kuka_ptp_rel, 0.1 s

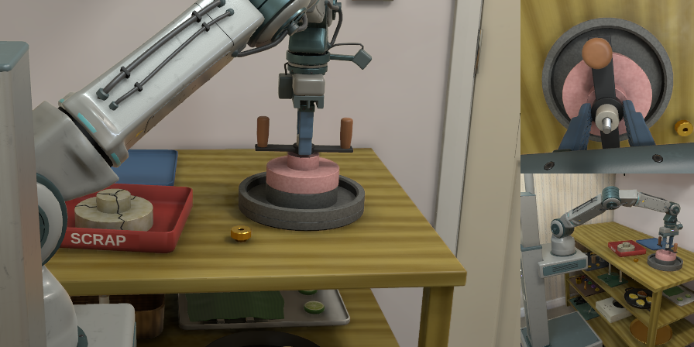R joints 65 55 53 68 -42 76 -100, 556 -391 113, 1 0 -100, -100 8 -1, 35. Torso joints 492. Base. Camera -789 -176 519, 94 -10 -32, -10 -99 2

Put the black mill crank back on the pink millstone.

GRIP(0.0)
